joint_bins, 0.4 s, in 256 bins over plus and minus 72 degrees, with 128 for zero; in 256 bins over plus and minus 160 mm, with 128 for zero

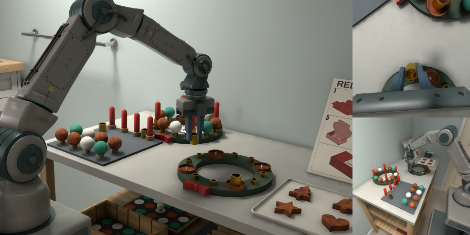R joints -2 34 -22 88 14 60 -87, 604 -129 73, 0 0 -100, 89 -45 1, 26. Torso joints 394. Base. Camera -449 -787 491, 79 55 -28, 58 -82 3

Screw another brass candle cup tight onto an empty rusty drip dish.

146 134 136 116 124 132 91 47 128 128 128 128
